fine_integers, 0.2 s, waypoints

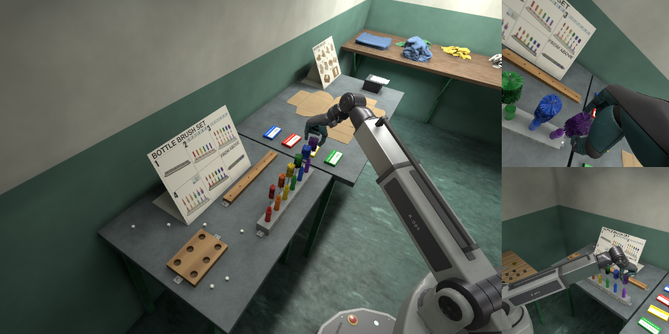R 646 -345 206, -4 0 -100, 99 -12 -4, 26, tips 15 16 122, 15 79 123, 6 35 83, -9 31 76, -18 31 65. Base. Camera 353 583 874, 39 -64 -66, -82 -57 6
64647,-34519,20612,-23333,-20625,559,2584,1515,1588,12198,1510,7872,12318,607,3473,8297,-880,3057,7562,-1772,3080,6550,0,0,0

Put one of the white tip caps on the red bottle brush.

64640,-34443,23038,-23337,-20627,561,2592,1489,1578,12197,1501,7880,12320,615,3566,8593,-865,3152,7753,-1780,3280,7098,-8,11,1
